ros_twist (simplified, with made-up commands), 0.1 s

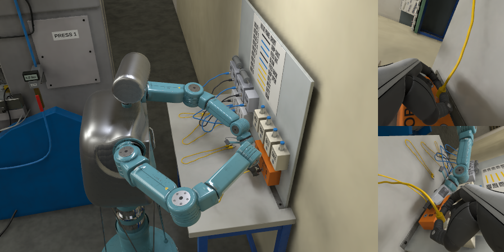R 527 -247 245, 40 0 -91, 0 100 0, 3, tips 18 34 106, 19 58 107, 6 46 62. L 608 -83 66, 43 -1 -90, 3 100 0, 2, tips 19 -35 107, 20 -58 108, 7 -46 62. Base. Camera 158 -1216 1245, 10 79 -61, 99 -14 -2

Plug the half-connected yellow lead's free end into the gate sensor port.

right_twist: {linear: {x: 0.000, y: 0.000, z: 0.000}, angular: {x: 0.00, y: 0.00, z: 0.00}}
right_gripper: {position: 0.000}
right_thumb: {thumb_x: 0.000, thumb_y: 0.000, thumb_z: 0.000}
right_index: {index_x: 0.000, index_y: 0.000, index_z: 0.000}
right_middle: {middle_x: 0.000, middle_y: 0.000, middle_z: 0.000}
left_twist: {linear: {x: 0.012, y: 0.001, z: -0.001}, angular: {x: 0.00, y: 0.00, z: 0.00}}
left_gripper: {position: 0.000}
left_thumb: {thumb_x: 0.000, thumb_y: 0.000, thumb_z: 0.000}
left_index: {index_x: 0.000, index_y: 0.000, index_z: 0.000}
left_middle: {middle_x: 0.000, middle_y: 0.000, middle_z: 0.000}
cmd_vel: {linear: {x: 0.000, y: 0.000}, angular: {z: 0.00}}
